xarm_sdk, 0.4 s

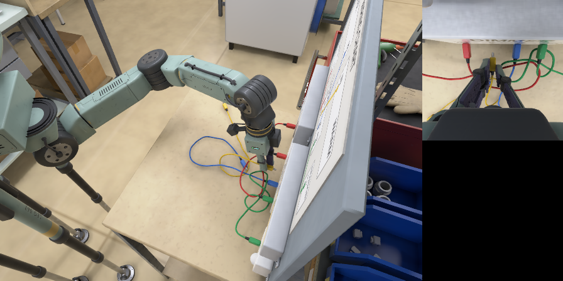R 787 -208 78, 16 -12 -98, -61 -79 0, 11. Base. Camera 569 -545 716, 12 58 -81, 96 -26 -4
arm.set_servo_cartesian([786.6, -207.7, 77.9, 180.0, -11.7, -37.8])
arm.set_gripper_position(79)
base.move(0.0, 0.0, 0.0)

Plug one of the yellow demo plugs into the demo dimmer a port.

arm.set_servo_cartesian([804.3, -218.8, 77.9, 180.2, -12.4, -37.3])
arm.set_gripper_position(2)
